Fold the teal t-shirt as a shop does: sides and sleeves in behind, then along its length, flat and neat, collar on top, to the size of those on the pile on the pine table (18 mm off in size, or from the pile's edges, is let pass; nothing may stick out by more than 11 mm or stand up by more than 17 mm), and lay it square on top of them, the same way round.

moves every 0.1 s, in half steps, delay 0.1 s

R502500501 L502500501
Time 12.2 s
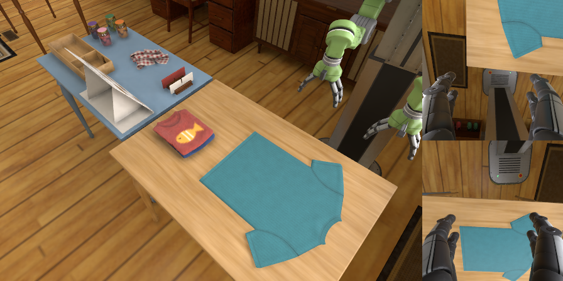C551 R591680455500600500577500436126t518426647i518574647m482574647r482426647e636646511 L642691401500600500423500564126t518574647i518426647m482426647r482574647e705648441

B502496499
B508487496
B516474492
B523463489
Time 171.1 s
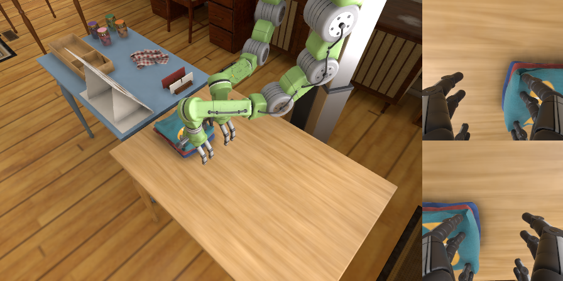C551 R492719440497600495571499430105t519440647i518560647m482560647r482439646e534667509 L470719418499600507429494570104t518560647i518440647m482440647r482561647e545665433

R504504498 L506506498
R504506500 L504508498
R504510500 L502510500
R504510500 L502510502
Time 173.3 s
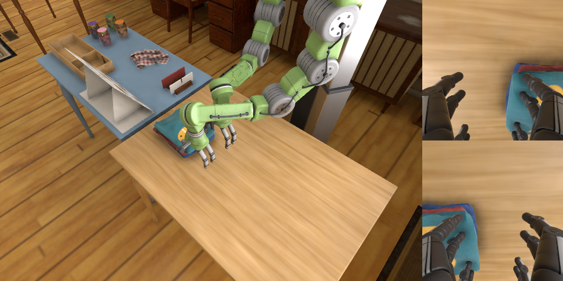C551 R493722439496600495571499430105t519440646i518560647m482560647r482440647e534667509 L471723417499600507429495570104t518560647i518440647m482440647r482560647e546666433

R504478500r500499500 L504476500
R504476500r500499500 L504478500
R506478500 L504478498
R506478498 L504478496
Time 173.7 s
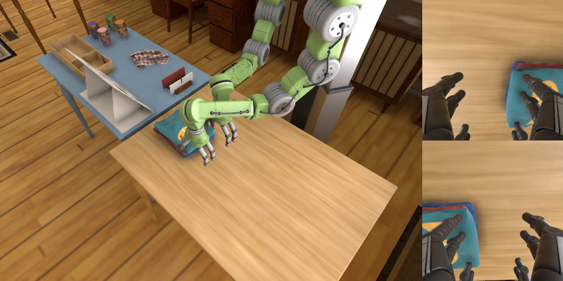C551 R493718439497600495571499430105t519440646i518560647m482560647r482440647e534666508 L471719416499600507429495570104t518560647i518440647m482440647r482560647e546666433

R508480498 L504478496
R508480498 L506480496
R508482496 L506482496
R510484496 L506484496
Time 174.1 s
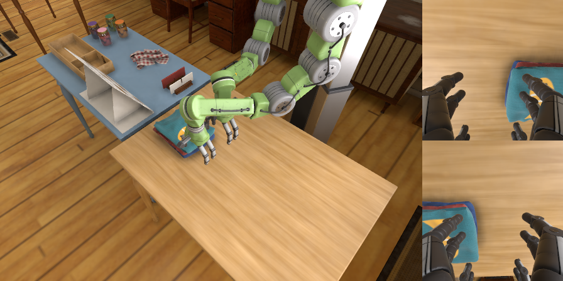C551 R495713438496600495571499430105t519440646i518560647m482560647r482440647e534665507 L472714415499600507429495570104t518560647i518440647m482440647r482560647e546664433

R510486498 L506486496
R508488498 L506488496
R506490500 L506490496
R504494500
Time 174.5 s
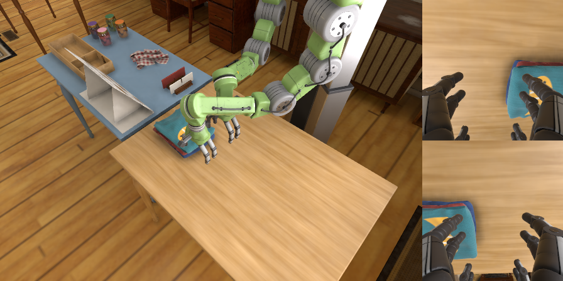C551 R496711437497600495571499430105t519440646i518560647m482560647r482440647e534665507 L473712414499600507429495570104t518560647i518440647m482440647r482560647e546664433

L502496500
hold
hold
R506492510 L502492502
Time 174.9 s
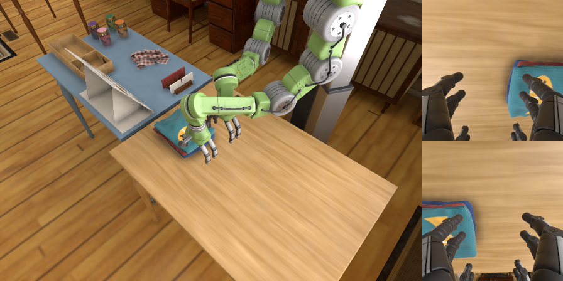C551 R496710437497600495571499430105t519440646i518560647m482560647r482440647e534664507 L473711413499600507429495570104t518560647i518440647m482440647r482560647e546663432

R510484518 L504486500
R510480524 L504482498
R510480528 L506480498
R510478530 L506478498
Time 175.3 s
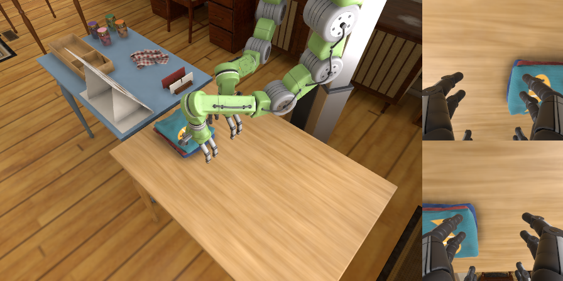C551 R498707441496600495571499430105t519440646i518560647m482560647r482440647e536665510 L474708413499600506429495570104t518560647i518440647m482440647r482560647e546662432

R510476534 L506478498
R508476538 L506476496
R508476542 L508476494
R508476548502500502500 L510476494
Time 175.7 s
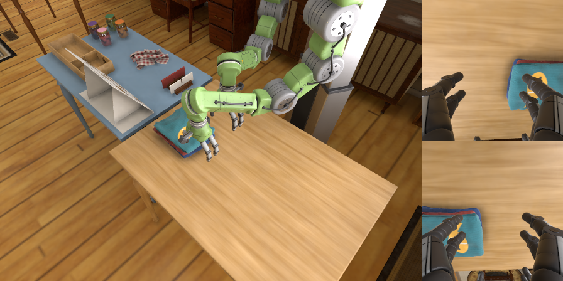C551 R500702449496600494571499430105t519440646i518560647m482560647r482440647e539665516 L475703411499600507429495570104t518560647i518440647m482440647r482560647e546660432

R506476552 L512476492
R504478556 L512476492
R502478558 L514476492500500502500
R500478562 L514476490
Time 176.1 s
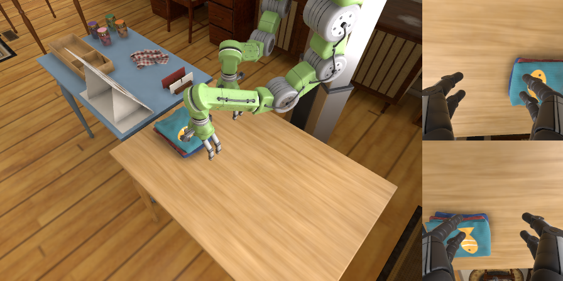C551 R501697460495600495571499430105t519440646i518560647m482560647r482440647e542663524 L477698409498600507429494570104t518560647i518440647m482440647r482560647e547658431

R498480566 L516478490
R494482568 L516480488
R492484570e510494520 L518482488e510480498
R492486572e506506512 L518482488e510478500
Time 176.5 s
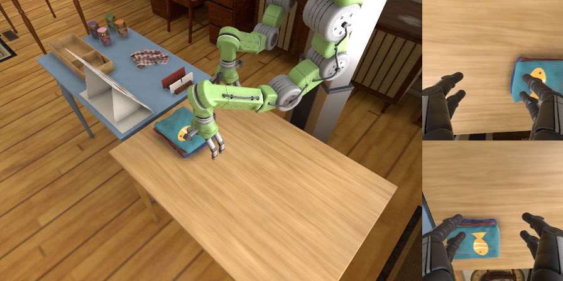C551 R500693472496600495571499430105t519440646i518560647m482560647r482440647e546662531 L480695407498600507429494570104t518560647i518440647m482440647r482560647e549656431

R490488572 L520484488
R488490574 L520486488
R488490574 L520486488
R486492572 L520488488502500500500
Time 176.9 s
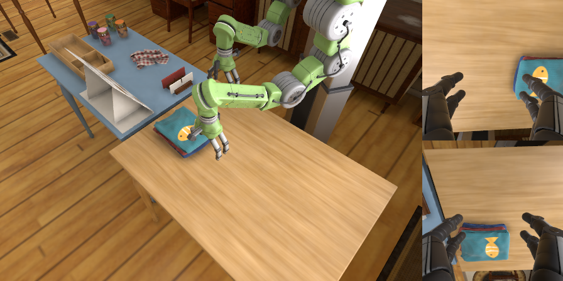C551 R497690490496600494571499430105t519440646i518560647m482560647r482440647e552660539 L484691404498600507429494570104t518560647i518440647m482440647r482560647e552652431

R486494568 L518488488
R486496564 L518490488500500500500
R486496560502500502500 L516492488
R488496556 L516494490
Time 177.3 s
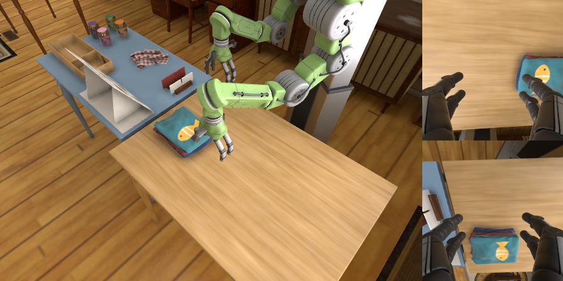C551 R494689502496600494571499430105t519440646i518560647m482560647r482440647e557659541 L487689401498600507429493570104t518560647i518440647m482440647r482560647e553651431

R490496548 L514494492
R494498528 L510496496
hold
hold
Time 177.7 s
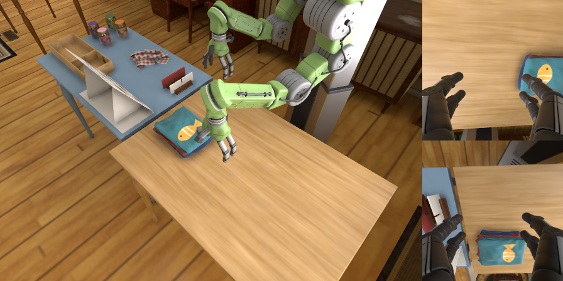C551 R492689510495600495571500430105t519440646i518560647m482560647r482440647e560658541 L489689400498600507429493570104t518560647i518440647m482440647r482560647e555650431

hold
hold
R490500490t500503500i500497500m500497500r500503500
R476502476t500509500i500491500m500492500r500508500e470496488
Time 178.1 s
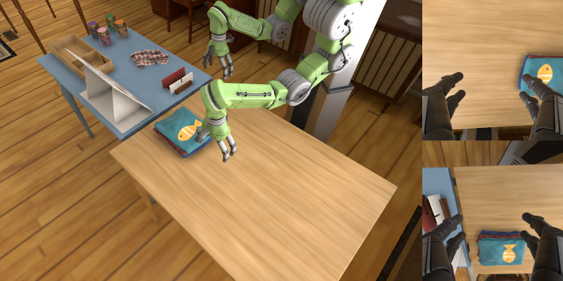C551 R491689509495600495571500430103t519440646i518560647m482560647r482440647e558658541 L489689400498600507429493570104t518560647i518440647m482440647r482560647e555650431

R466502468t500512500i500488500m500488500r500512500e462490484 Le500500500
R464504466i500488500m500488500r500512500
R462506464500500500500t500505500i500488500m500488500r500512500
R460506462t500504500i500488500m500488500r500512500
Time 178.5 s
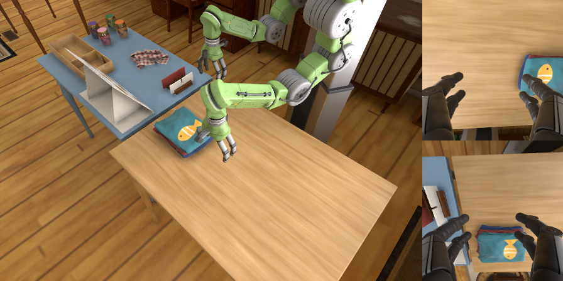C551 R484690502495600496571500430080t519452646i518547646m482547647r482453647e552657538 L489689400498600507429493570104t518560647i518440647m482440647r482560647e555650431

R460506460498500500500t500505500i500488500m500488500r500512500
R458506460498500500500t500507500i500488500m500488500r500512500
R458508458t500508500i500495500m500495500r500505500
R458510458500500500500t500511500i500496500m500495500r500505500
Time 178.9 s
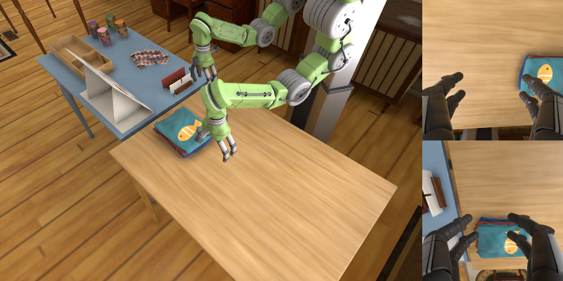C551 R475692494497600496571499430058t519459647i518533647m482533647r482467647e541658532 L489689400498600507429493570104t518560647i518440647m482440647r482560647e555650431

R456512460t500502500i500495499m500495499r500505499
R456512460498500500500t500510498i500480495m500480495r500520495
R460514460498500500500t500504500i500499500m500499500r500501500
R462516462t500504500m500505501
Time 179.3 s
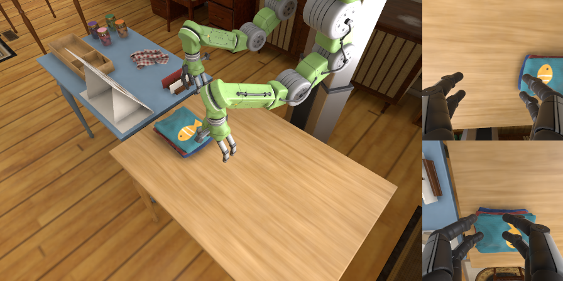C551 R465695485498600496571499430037t519469646i518521644m482521644r482479644e530658525 L489689400498600507429493570104t518560647i518440647m482440647r482560647e555650431

R462518466500500500500t500500501r500491502
R464518466i500504501
R466520468
R468522470498500500500
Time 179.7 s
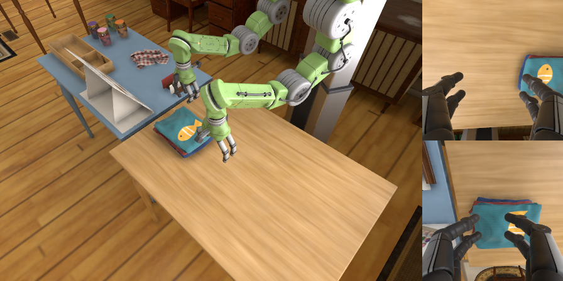C551 R457699477499600497571498430044t519470647i518529647m482530646r482471646e522658519 L489689400498600507429493570104t518560647i518440647m482440647r482560647e555650431

R472524474
R474524476
R476526480500500500500
R480526482
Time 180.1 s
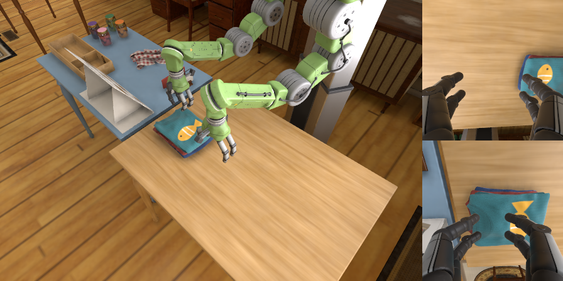C551 R451704471500600496571498430044t519470647i518530647m482530646r482470646e515657514 L489689400498600507429493570104t518560647i518440647m482440647r482560647e555650431

R482528484
R484528486
R488528488498500500500
R490528492
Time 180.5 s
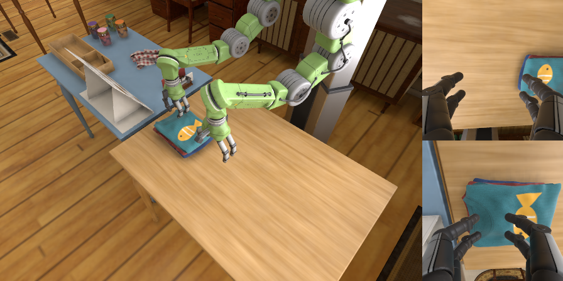C551 R446710467500600497571497430044t519470647i518530647m482530646r482470646e511656511 L489689400498600507429493570104t518560647i518440647m482440647r482560647e555650431

R492526494500500500500
R494526496
R496526496
R498524498
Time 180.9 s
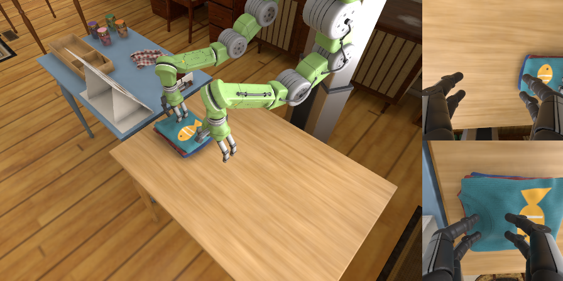C551 R444717465501600497571497430044t519470647i518530647m482530646r482470646e508656509 L489689400498600507429493570104t518560647i518440647m482440647r482560647e555650431

R500524500500500500500
R500522502
R500520502
R502516502
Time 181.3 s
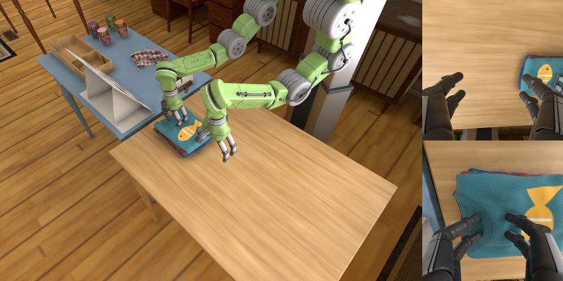C551 R444722465501600497571497430044t519470647i518530647m482530646r482470646e508656509 L489689400498600507429493570104t518560647i518440647m482440647r482560647e555650431

R502510502
hold
hold
R502500502500500498500m500501501
Ri500501500
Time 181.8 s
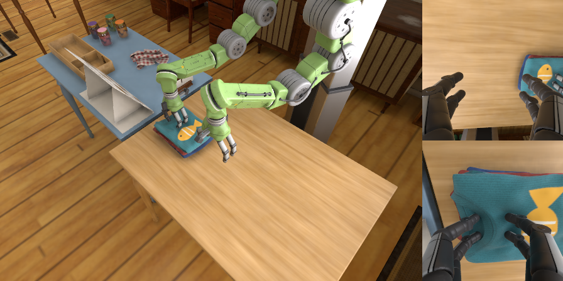C551 R444723465501600497571497430044t519470647i518529647m482529646r482470646e508656509 L489689400498600507429493570104t518560647i518440647m482440647r482560647e555650431

R502500502500500500500
R502500502
hold
hold
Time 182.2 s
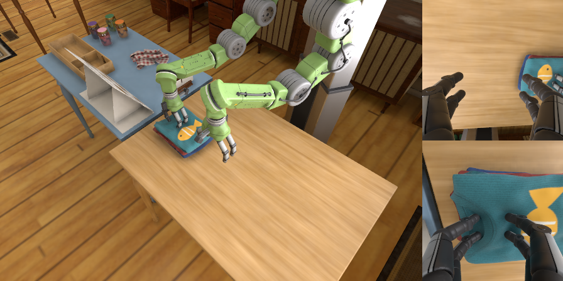C551 R444724465502600497571496430044t519470647i518530647m482530647r482470646e508656509 L489689400498600507429493570104t518560647i518440647m482440647r482560647e555650431

R502502502
Ri500501500
R502504500
hold
Rm500502500
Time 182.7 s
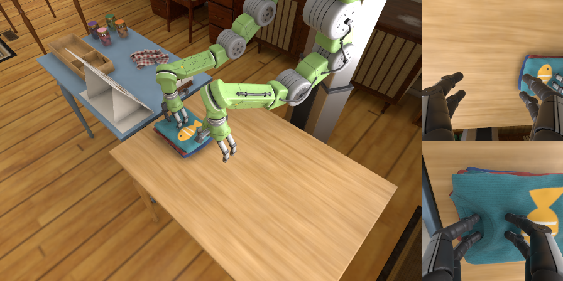C551 R444724465502600497571496430044t519470647i518529646m482529647r482470646e507656509 L489689400498600507429493570104t518560647i518440647m482440647r482560647e555650431

R502500502
Ri500502501
hold
R500500504
hold
R500500504
R498502506i500501500
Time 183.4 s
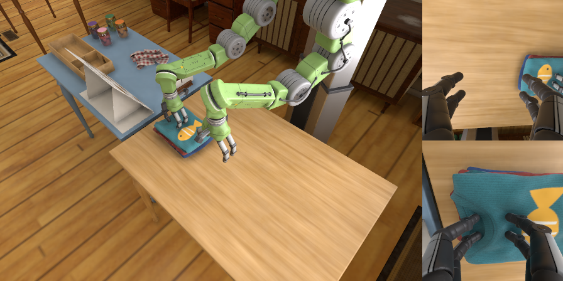C551 R444724465502600497571496430045t519470647i518530647m482531647r482470646e507656509 L489689400498600507429493570104t518560647i518440647m482440647r482560647e555650431

R496502508
R496500508
R498500506i500499500m500499500
R498500506i500498500m500498500
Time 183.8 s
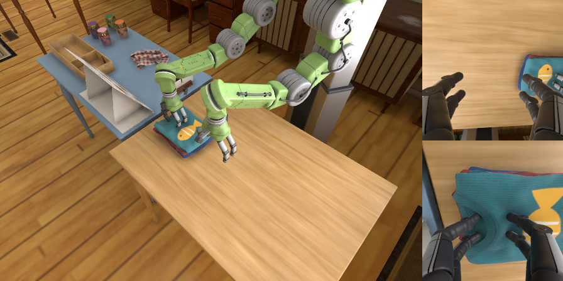C551 R443724466502600497571496430046t519470647i518532647m482532647r482470646e507656509 L489689400498600507429493570104t518560647i518440647m482440647r482560647e555650431

R496502508
Ri500497500m500497500
R498500506
R498500506i500496499
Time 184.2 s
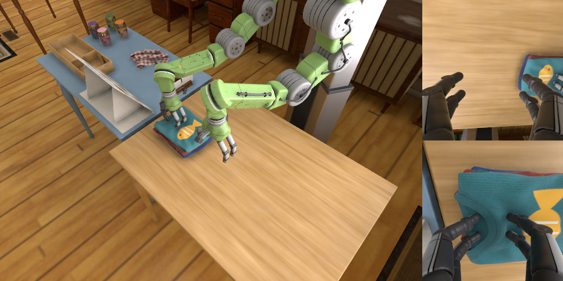C551 R442724467502600497571496430047t519470647i518532647m482532647r482470646e506655509 L489689400498600507429493570104t518560647i518440647m482440647r482560647e555650431

Rm500497500
Ri500496499m500497500
Rm500497500
Ri500497500m500497500
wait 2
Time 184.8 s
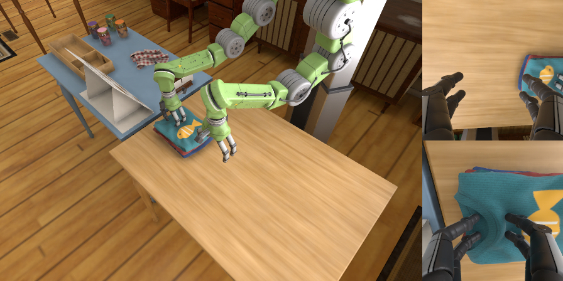C551 R442724467502600497571496430043t519470647i518529646m482530647r482470646e506655510 L489689400498600507429493570104t518560647i518440647m482440647r482560647e555650431

hold
Ri500499500
Rm500497499
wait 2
Ri500500501m500499500
hold
R502498502504500504500
R504496500508500510500
R506496498510500512500i500500499
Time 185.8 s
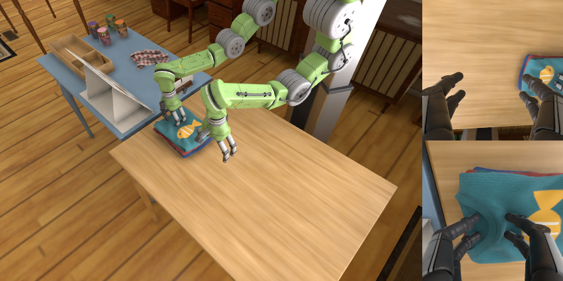C551 R442724467500600499571499430044t519470647i518530647m482529646r482470646e506656509 L489689400498600507429493570104t518560647i518440647m482440647r482560647e555650431

R506496496512500512500m500499500
R508496496512500512500m500501500
R508496496512500512500m500501500
R510496494510500512500
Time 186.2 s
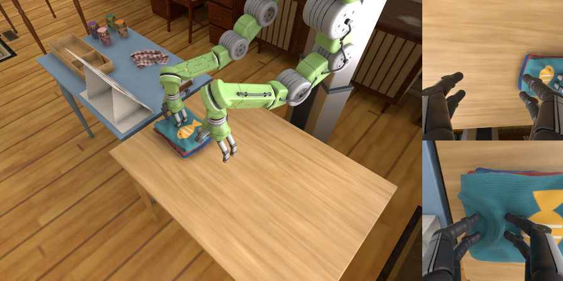C551 R443723466492599507571511430043t519470647i518529646m482528646r482470646e510657508 L489689400498600507429493570104t518560647i518440647m482440647r482560647e555650431

R510496494510500510500
R510496494508500508500i500502501m500502500
R508498494504500506500
R508498496m500503501
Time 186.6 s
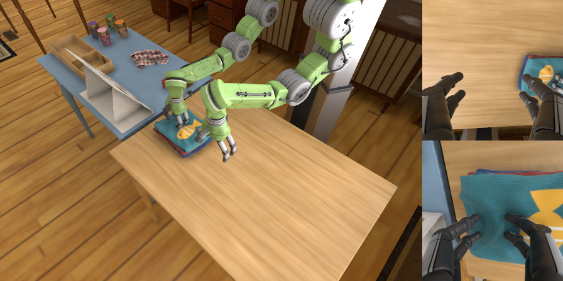C551 R444722465485598513570520431043t519470647i518529646m482528646r482470646e513657506 L489689400498600507429493570104t518560647i518440647m482440647r482560647e555650431

R508496496
R506492498i500503501m500503501
R504488500500500498500
R502484500498500498500
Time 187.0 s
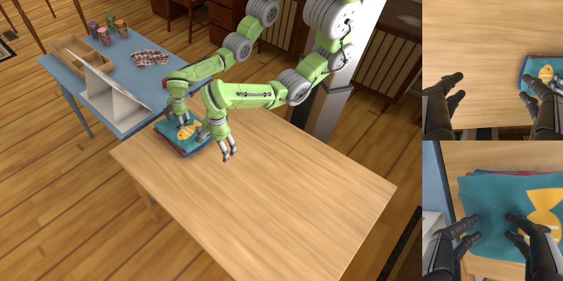C551 R445721464485598513570520431044t519470647i518530647m482530647r482470646e514658506 L489689400498600507429493570104t518560647i518440647m482440647r482560647e555650431

R500480500496500496500i500501500m500501500
R500480502494500494500i500499499m500499499
R500478504494500494500
R500478504494500494500m500499500
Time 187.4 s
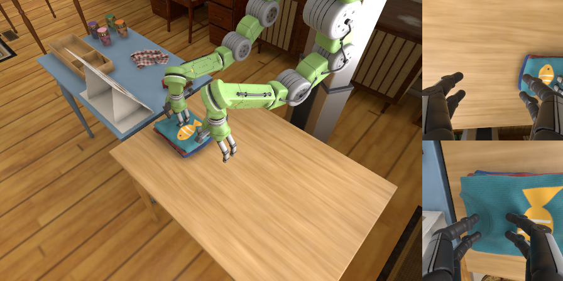C551 R445718464488599510570516431045t519470647i518530647m482530646r482470646e513657506 L489689400498600507429493570104t518560647i518440647m482440647r482560647e555650431

R498480504494500494500
R498486504
hold
hold
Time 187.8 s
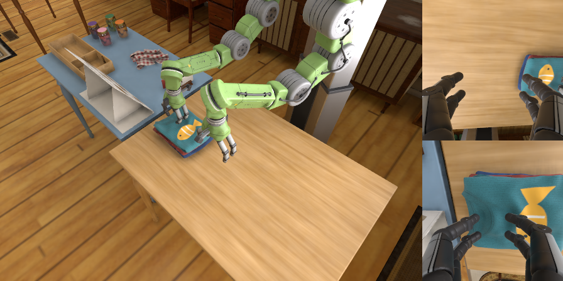C551 R445714464491599507571511430044t519470647i518530646m482530647r482470646e511656507 L489689400498600507429493570104t518560647i518440647m482440647r482560647e555650431

R504498506t500501500i500499500m500499500r500501500e500516502 L486498516t500499500i500501500m500501500
R506498510t500505500i500495500m500495500r500505500e502518506 L470498532t500495500i500505500m500505500r500496500e482502502
R506498514498500498500m500495500e504512508 L462500540i500505500e480492504
R506494516t500505500i500496500m500495500r500504500e504502510 L456498542t500496500i500505500m500505500r500495500e478484504
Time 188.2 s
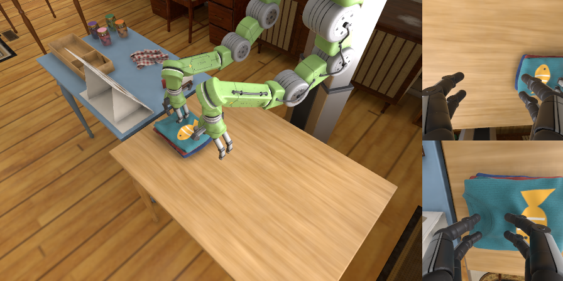C551 R445714465491599507571511431038t519473647i518527646m482527647r482473646e512659507 L485689404498600507429494570099t518557647i518443647m482443647r482558647e553651431

R508496518t500505500i500496500m500495500r500504500e506502510 L454500546500500502500i500505500m500505500r500495500
R508496516498500500500t500505500i500496500m500495500r500504500 L452500548t500498500i500505500m500505500r500495500
R508498516t500505500i500496500m500495500r500504500 L452502550t500498500i500505500m500505500r500495500
R508498518498500500500t500505500i500496500m500495500r500504500 L450504552t500497500i500505500m500505500r500495500
